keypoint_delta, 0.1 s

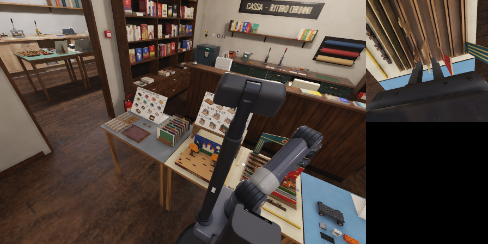R 851 815 680, -1 100 0, 52 0 85, 24. Base. Camera 972, 5 58 81, 100 -9 0

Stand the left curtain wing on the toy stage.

R499520500 B500500500
